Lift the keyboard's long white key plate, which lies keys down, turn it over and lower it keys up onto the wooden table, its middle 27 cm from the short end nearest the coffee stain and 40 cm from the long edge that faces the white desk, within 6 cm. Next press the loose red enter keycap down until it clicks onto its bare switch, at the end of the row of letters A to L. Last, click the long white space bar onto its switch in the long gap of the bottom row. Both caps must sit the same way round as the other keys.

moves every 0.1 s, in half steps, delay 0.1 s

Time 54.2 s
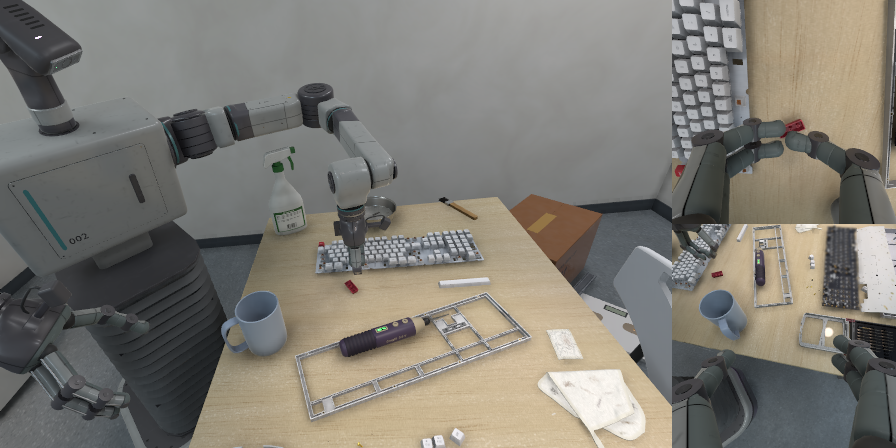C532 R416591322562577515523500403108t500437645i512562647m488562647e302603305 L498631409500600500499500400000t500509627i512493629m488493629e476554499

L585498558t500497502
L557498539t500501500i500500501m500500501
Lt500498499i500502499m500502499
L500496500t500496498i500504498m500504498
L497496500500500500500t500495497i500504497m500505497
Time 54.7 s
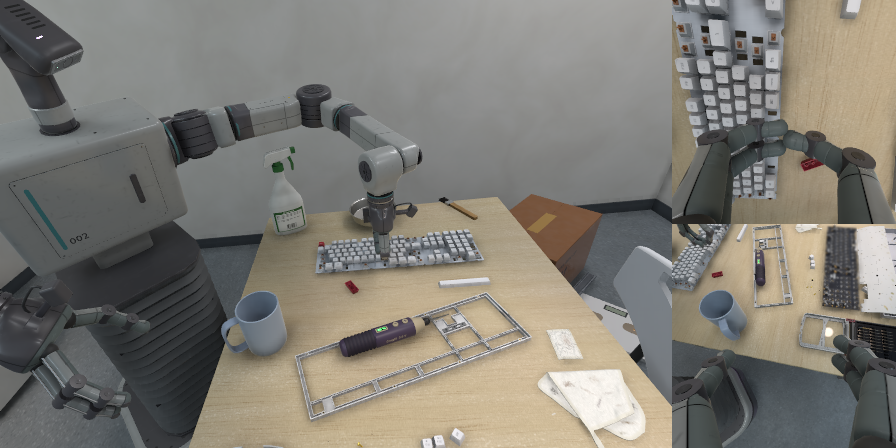C532 R416591322562577515523500403108t500437645i512562647m488562647e302603305 L512631419500600500499500400000t500507629i512496631m488496631e474555504

L490498496500510500500t500498498i500501498m500501498
L478500489500528500500t500505500i500493500m500493500
L470500482500540500500t500513503i500486501m500486501
L469500481500542500500t500514502i500485501m500485501
L466500481500542500500m500490501
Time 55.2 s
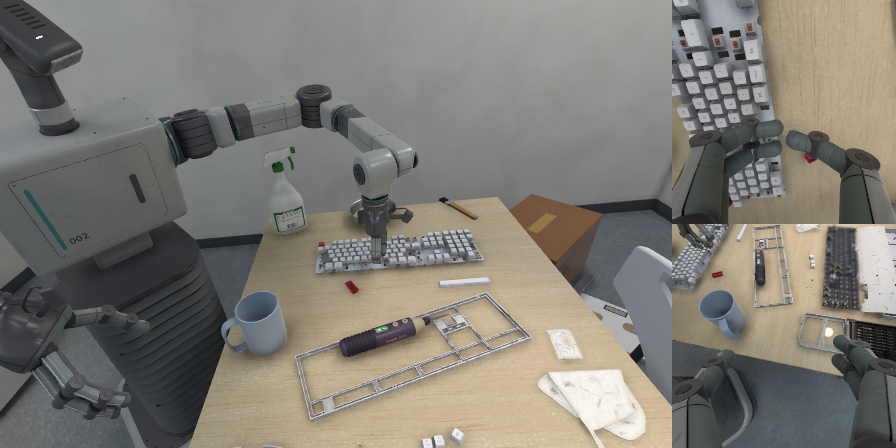C532 R416591322562577515523500403108t500437645i512562647m488562647e302603305 L508631416500600500479500402008t500513630i512488630m488488630e474555503

L466500481500544500500
L468500482500544500500
L469502481500544500500
L469502481500542500500
L468500482500542500500
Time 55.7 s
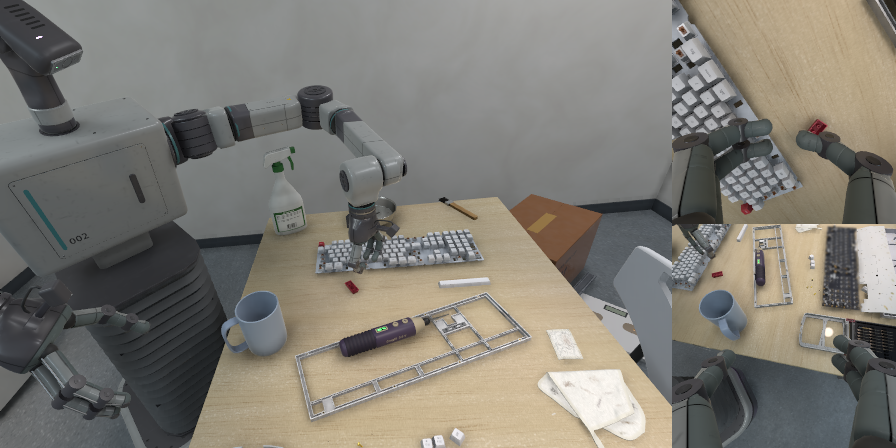C532 R416591322562577515523500403108t500437645i512562647m488562647e302603305 L500633411500600500444500417023t500521630i512481630m488481631e475556501

L468500482500544500500
L468500482498544499500e507494480
L469502481498542499500
L469500481500542500500
L475500486500532500500
